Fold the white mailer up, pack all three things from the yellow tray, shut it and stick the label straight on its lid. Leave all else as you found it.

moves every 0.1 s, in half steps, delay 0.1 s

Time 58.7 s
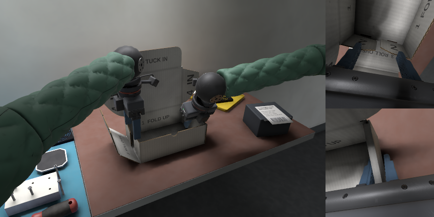C531 R522622426481589542591500542022e655555425 L474607396500600501542501409075e442552274

R507528508507502495500
R510528510513504488500
R512530511516504485500
R514532513516506485500
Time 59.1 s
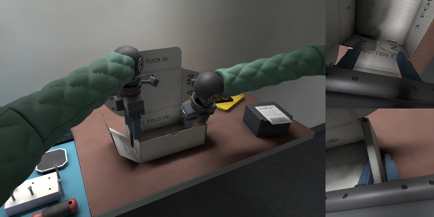C531 R523622426485590542591496542024e654555424 L474607396500600501542501409075e442552274

R514532511
R510532510511506494500e479502495
R499520506505502507500
R491510502500498518500
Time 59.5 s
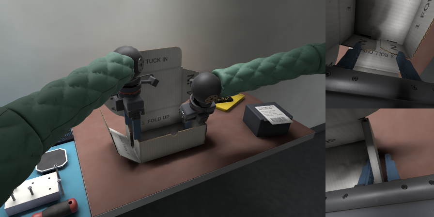C531 R523622426489589543591491541023e652553423 L474607396500600501542501409075e442552274

R493506503503498515500
hold
hold
hold
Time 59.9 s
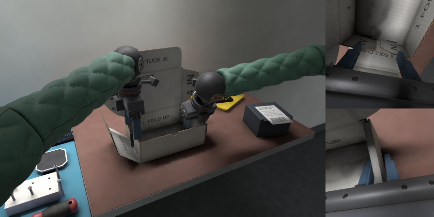C531 R522622426481589541591500542022e656555424 L474607396500600501542501409075e442552274

R500498502
R500490500504500501503
R506490501505502497500
R511492505506504489500
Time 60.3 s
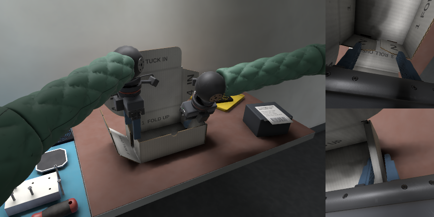C531 R522621426481589542591500542022e656554424 L474607396500600501542501409075e442552274

R515494505509504486500
R515496505509504488500
R512504503e482498496
R508510502500502498500e488508499
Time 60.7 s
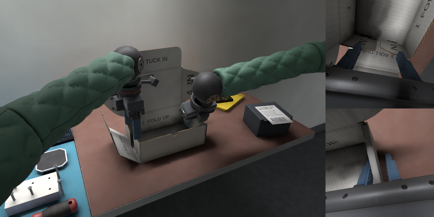C531 R524620427490588547591490539026e652551423 L474607396500600501542501409075e442552274

R506516501e488512499
R506522501e488516499
R505526503e487522501
R507530504
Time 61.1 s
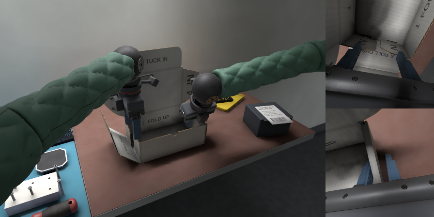C531 R524621427490588547592490539025e652550423 L474607396500600501542501409075e442552274

R507534504
R507538504
R505536505505500497500
R503530505504500499500
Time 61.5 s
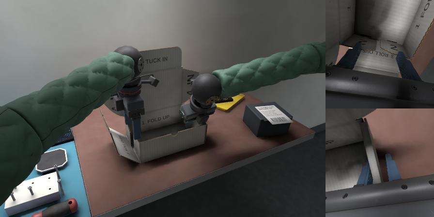C531 R524622427490589545592490539025e652552423 L474607396500600501542501409075e442552274

R494518501502498511500
R486506499497494522500
R488504499
R496504501505498507500
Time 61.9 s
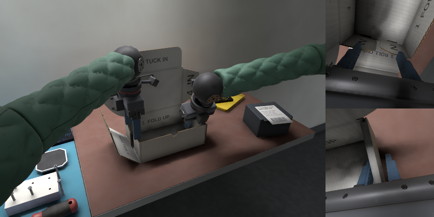C531 R523622426484590541591498541025e655555424 L474607396500600501542501409075e442552274

R498506502
R500506502503500503500
hold
R500508502504500501475 L504508499
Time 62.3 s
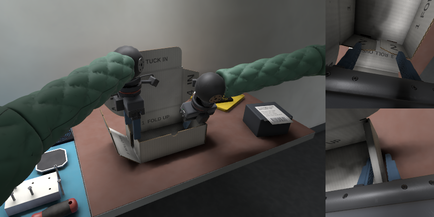C531 R522622426481589542591500542025e655555425 L474607396500600501542501409075e442552274

L502486498
R500508500 L502460498498496498460
L502438498497480495460
L499434496496462491460e507478508
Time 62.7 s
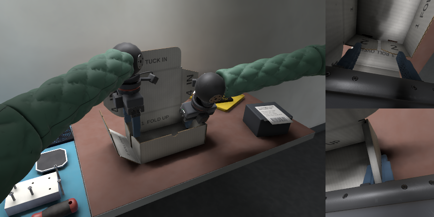C531 R522622426481589542591500542009e656555425 L474603396501600500544500410075e442551274

L493434494496450489463e505480503
L483440492497442487500e503486497
L465460492495440485500e499496494
L446476492495440485500
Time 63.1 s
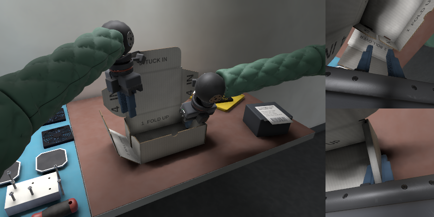C531 R522622426481589542591500542009e655555424 L472590395509600499572493431030e443546272

L439490491495442487500
L439498491495442487500
L439500491495440487500e495514487
L442500492495442487500e496508489
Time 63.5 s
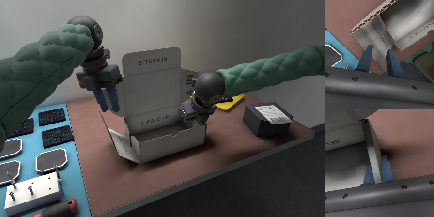C531 R521622426481589542591500542009e655555424 L459587394520598502594481470030e441548267

L445508490495442487500e495516487
R502510500 L451522489495442487500e495518487
L471540492495442487500
L493548492496446489500
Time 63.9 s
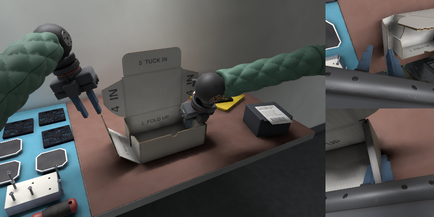C531 R522622426481589542591500542009e656555424 L446590392529595509594470515030e440550261

L503532495497468493500
hold
L504496501
hold
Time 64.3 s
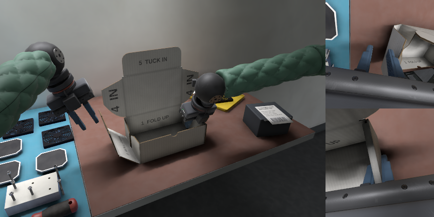C531 R522622426481589542591500542009e656555425 L445598391531594514585465539030e439553257

L506498501500500502514
L530500511
L557504523500500500528
L565506529e506496540
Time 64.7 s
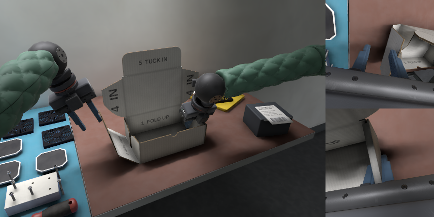C531 R522622426481589542591500542009e656555424 L447598392531594514586466539044e439553258

L565506529500500500510e506494536
L569504529e507496542
L571508530e508500547
L577520533e509502551
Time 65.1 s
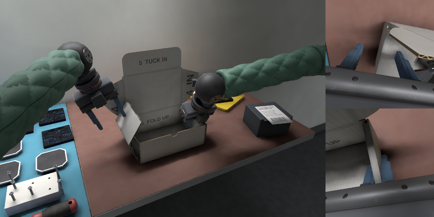C531 R522622426481588543591500542009e656555425 L461600398531594514586466539068e440551264

L573534532502500502500e509504551
L549536521504498517500
L525532509505494532497
L508526502508494541500
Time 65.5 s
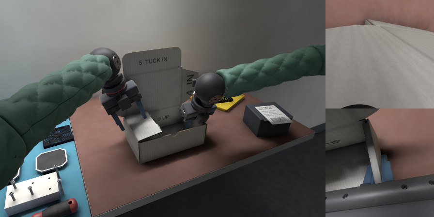C531 R522622426481588543591499542009e656555424 L475606405526595515587470539068e442550271

L502526498509496543494
L498526498510496539500
L495528495513496534494
L493528494518498522500e497506493
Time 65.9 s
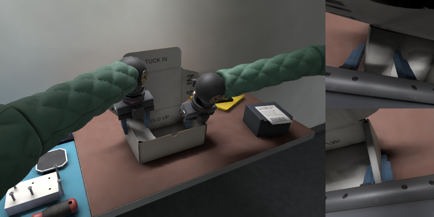C531 R522622426481588542591500542009e655555424 L476613405495597523591495542062e443547272

L491528494521500515490
L489526494524500513500
L490522492523500509487
L488512491513500505500
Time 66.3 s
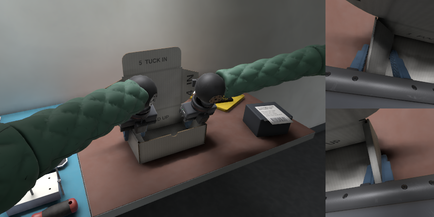C531 R522622426481588543591499542009e655555424 L474619404482591537591501542046e441549266

L484504490503500503490
L483504494502500500475
L490504498
hold
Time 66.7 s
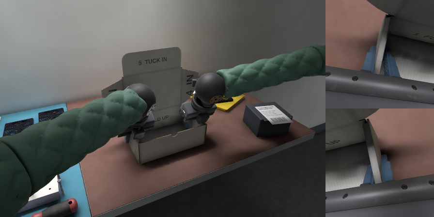C531 R522622426481588542591500542009e655555425 L471620402480589542590500543011e440551262

hold
R502508502502502502500
hold
hold
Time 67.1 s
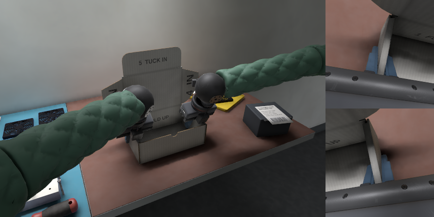C531 R522622426481589542591500542009e656555425 L470621402480588543591500542009e440552261

hold
L502506500
L502512498
L502518498
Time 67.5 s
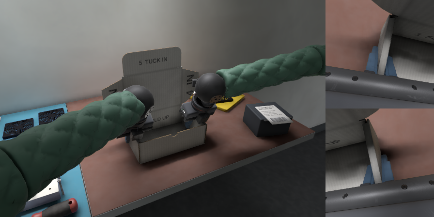C531 R522622426481589542591500542009e656555425 L470621402480588543591500542009e440552261

L502522500
L502528500
L500532500500500500512e501508515
hold
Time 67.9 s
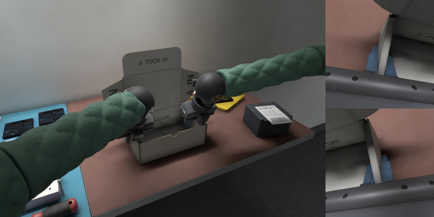C531 R522622426481589542591500542009e655555425 L471621402479588543590500543009e440552262

R500508502
hold
L500520502
L497504503
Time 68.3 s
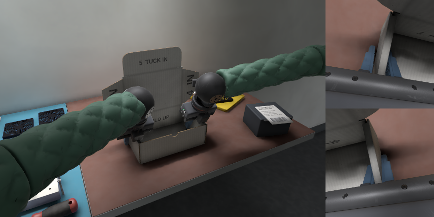C531 R522622426481589541591500542009e655555425 L471622402481589541591500542021e440551262

L497490503503500505503
L494488501502498509500
L491490496499496514500
L490490492497496516500
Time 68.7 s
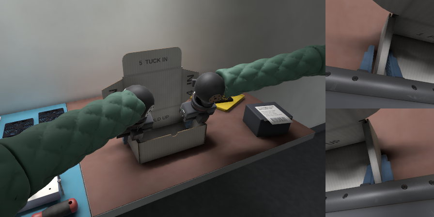C531 R522622426481589541591500542009e655555425 L470621402478589541590502543024e440551263

L491494494495498513500
L495502495498498510500
L495510497
L495518497
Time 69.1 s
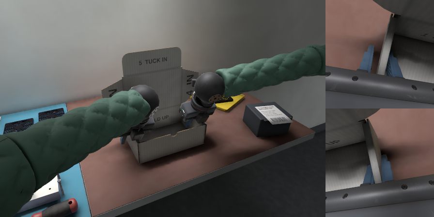C531 R521622426481589541591500542009e655555425 L468621402470587538589511544025e441549264

L495526497e501508515
L495532497e502510519
L495536497e501512516
L495536497
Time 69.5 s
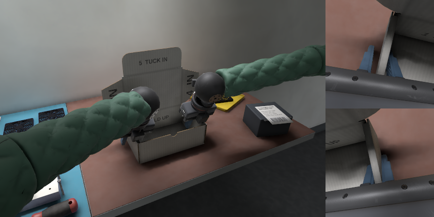C531 R522622426481589541591500542009e655555425 L469622401470587539589511545025e441549265

L494532499500500500500
L503520503506502491500
L512506509514504485500
L508504510512504490500
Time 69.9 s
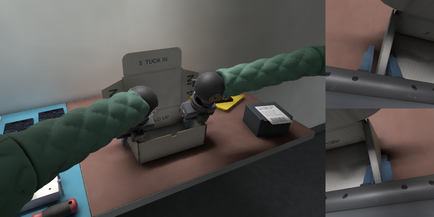C531 R522622426482590540591500542009e655555424 L469622401475589537589507544024e440550264

L503504507509504498500
L502506502506502501500
hold
R502508502505500503531 L500508500504500501516
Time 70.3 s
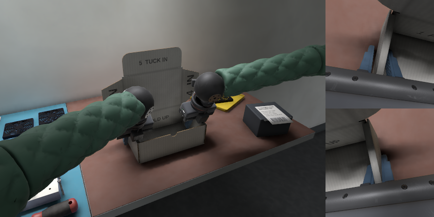C531 R522622426482589541591500541009e655555424 L471622402480589542591500542024e440552262

hold
hold
hold
hold
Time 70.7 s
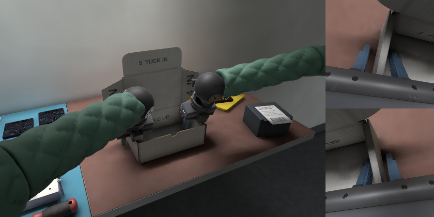C531 R522622426481589541591500541039e655555425 L471622402480589542591500542040e440552262

hold
R502504500 L500506500
R505468495e497486497 L503488497
R509418486e504458493 L504466493
R519382480498502500500e512446490 L506444489
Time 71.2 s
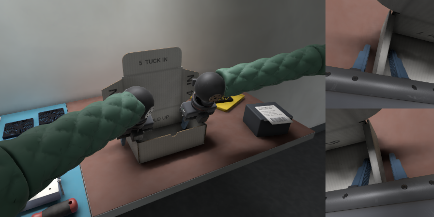C531 R522620426481589542591500541040e656553424 L471622402480589542591500542040e440551261

R532382482490504498500e518452492 L509436488
R560404499487506495500e543472501 L508436490
R590438518485506495500e570494509 L506442491
R605466535485506495500e584504510 L504446493498502502500
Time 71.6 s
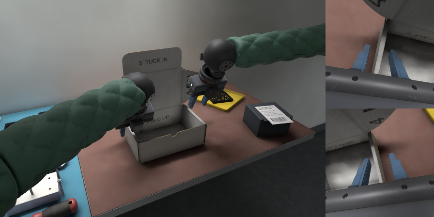C531 R529596423484591537592500539040e663542423 L471609400480588543591500542040e440548258

R604476547485506495500e582510508 L496446489498504502500
R577482570485506495500e556518506 L485448482493518503500
R543490595485506495540e519524506 L474456478489534504500
R519500611485506495540e492526507 L464464478487542503500
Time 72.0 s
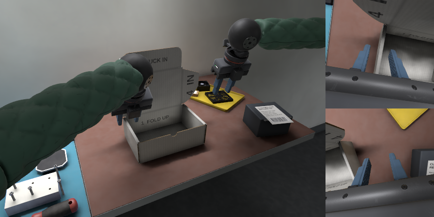C531 R550590434489596527594501535040e682542424 L470598397481589542593502536040e440545254

R515506618485506493540e478528507 L458472479485544505500
R524510618485506493540e474530507 L458476479484544507500
R532512615485506495540e474530507 L458474477486544507500
R534526606487506495500e468534507 L458474477487544505500
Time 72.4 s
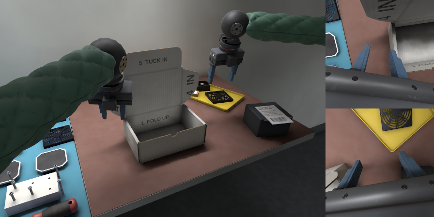C531 R554592460494599515595501530080e681546425 L461592393491593536600508503040e440545249

R532542599487506495500e464540506 L457472480487544505500
R526570579487506495500e459550508 L455472488485544505500
R518592557487506495500 L457468499484544507500
R512570531493504496500 L464462513484544507500
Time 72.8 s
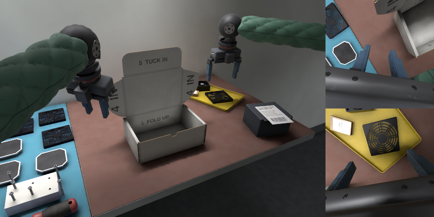C531 R560601481499600504597500526110e677553427 L451586389499596528595510469040e440545248

R506526510498502500500 L474460525486542507460e512474568
L481458531486544507500e516472577
L485460533487544505500e519476584
L484462537487544505500
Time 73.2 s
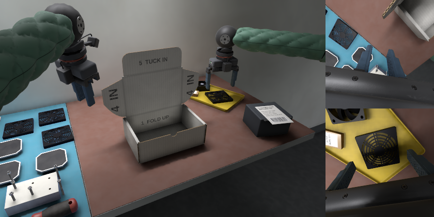C531 R561611486500600500597500524110e675559428 L443579394502599517578509439021e442540258

L483462539486542507500
L486464538486542507500
L486462538486544507500
L491474523491530504500e524486569
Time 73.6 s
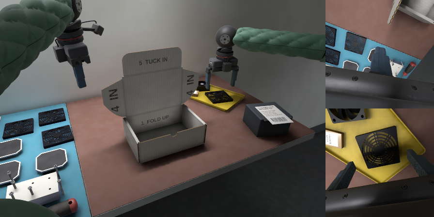C531 R561611485500600500597500524110e675559427 L439571403502600505553503415000e447535274

L500486508
L501494496500500502500
hold
hold
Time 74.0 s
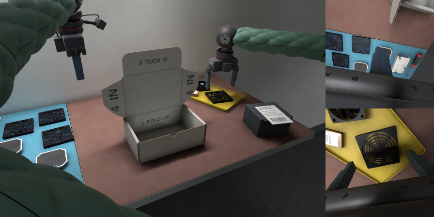C531 R561611485500600500597500524110e675559427 L438568406501600501542500409000e449532280

L504498501
hold
R504498499 L504498501
hold
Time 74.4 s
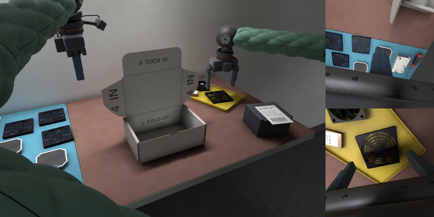C531 R561611485500600500597500524110e675559427 L438568406500600501542500409000e449532280

hold
R504516501500498500500
R503534503
R503540503
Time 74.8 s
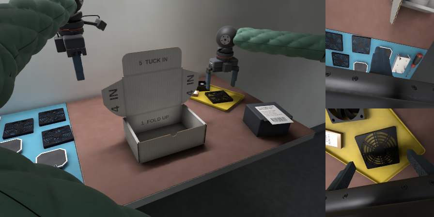C531 R562613486500600500597500525110e675560428 L438568406500600501542500409000e449533280

R502534500
R502534498e479520502
R503530497
R503516497
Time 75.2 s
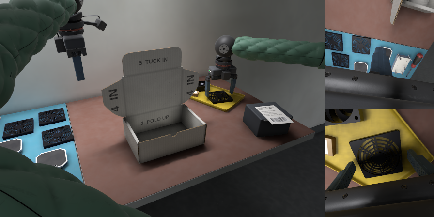C531 R562622486500600500597500525110e675564428 L438568406500600501542500409000e449532280

hold
hold
R502496500500500500497
hold
R502498498
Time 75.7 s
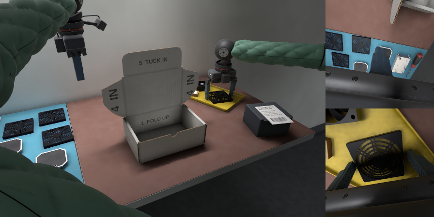C531 R562624486500600500597500525110e675565428 L438568406500600501542500409000e449532280

R502498498500500500497
R502498498500500500497
R502496498500500500497
R502496498500500500497
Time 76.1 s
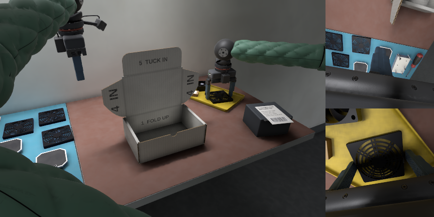C531 R562624486501600500597500525104e675565428 L438568406500600501542500409000e449532280

R502496498500500500497
R502498498500500502497
R504498499502500502497
R504498499502500500497
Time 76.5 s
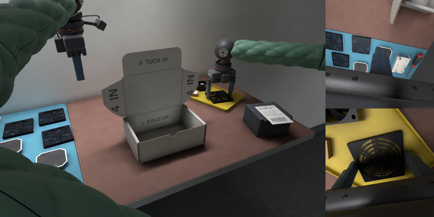C531 R561624486500600500597500525098e675565428 L438568406500600501542500409000e449532280

R502498498
R500488498
R502468498
R502454498
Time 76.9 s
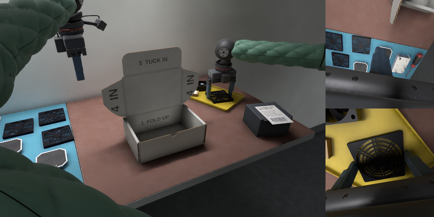C531 R562623486500600500597500525097e676564428 L438568406500600501542500409000e449532280

R502450498
R502460498
hold
hold
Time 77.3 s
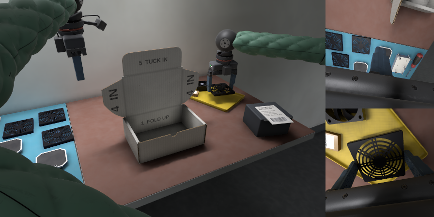C531 R562614486500600500597500525097e676561428 L438568406500600501542500409000e449532280

hold
hold
hold
hold
R502494498
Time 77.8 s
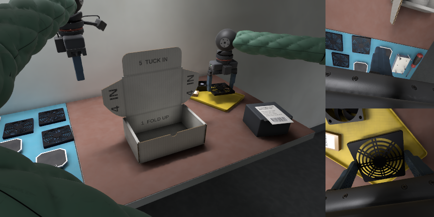C531 R562614486500600500597500525097e676561428 L438568406500600501542500409000e449532280

R502494498
hold
hold
R501444494500496500500e479480495
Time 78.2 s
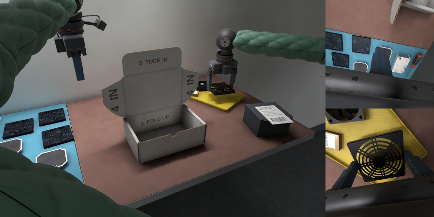C531 R562614486500600500597500525097e675561428 L438568406500600501542500409000e449532280

R500396482500494500500e477458493
R490406443500492500500e487464493
R482452404500490500500e495484497
R476480386498490500500e494496499
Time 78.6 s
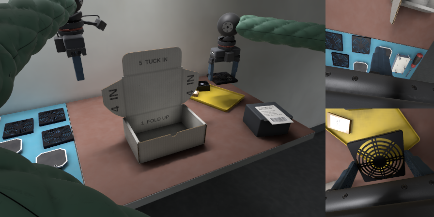C531 R560598477500600501595500530097e676552426 L438568406500600501542501409000e449532280

R475494382498490500500e490500500
R473500380500490500500e490504500
R474498376500490502500e482502500
R468498376498490502500
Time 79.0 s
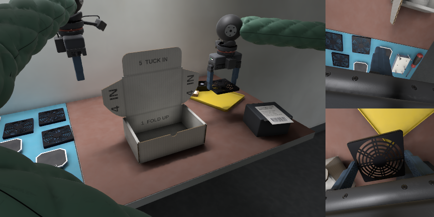C531 R554596451500600501593499537097e678550426 L438568406500600501542500409000e449532280

R458498382498492500500
R431500401
R408498425498498500500e396502490
R395500438e383500483
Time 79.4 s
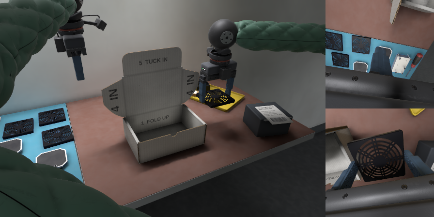C531 R541596428500600500591499541097e670548425 L438568406500600501542500409000e449532280

R389498445e376506477
R391496448e377508471
R393496448e379508465
R389496447e372512458
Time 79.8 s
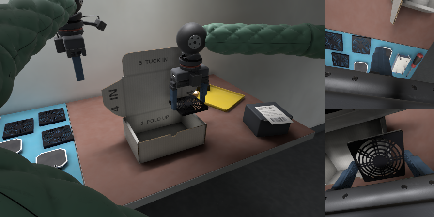C531 R516596416501600500591499542097e646547421 L438568406500600501542500409000e449532280

R390502450e377516453
R408532460e394532459
R429566470e417548468
R464596488e450562485
